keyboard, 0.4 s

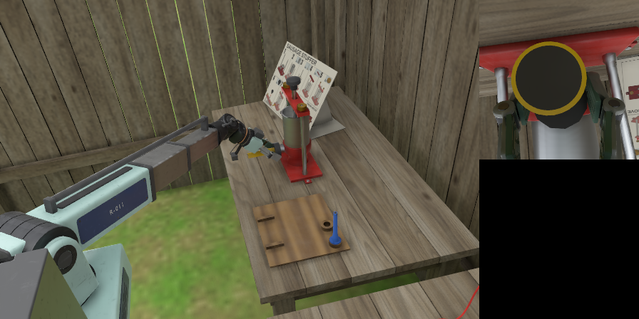R 17 872 1260, 70 69 20, -18 -10 98, 51. Base. Camera 936, -7 57 81, 99 13 0

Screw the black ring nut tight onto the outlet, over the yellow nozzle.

> a1 r2 w2 i22 j4 x10
